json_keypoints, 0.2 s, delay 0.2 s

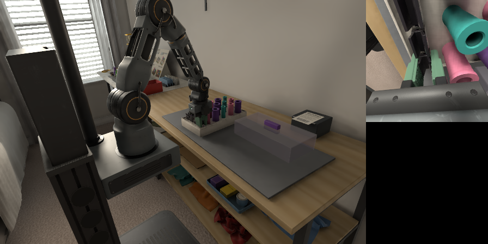R 398 31 67, 1 0 -100, 100 -7 1, 17. Base. Camera -175 -673 510, 50 75 -43, 81 -59 -8
{"arm": {"points": [396.1, 31.5, 187.4, 379.5, 32.8, 67.2, 416.1, 30.0, 67.7]}, "base": [0.0, 0.0, 0.000]}

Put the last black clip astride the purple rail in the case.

{"arm": {"points": [396.1, 31.7, 186.1, 371.9, 33.5, 65.8, 423.5, 29.7, 66.5]}}
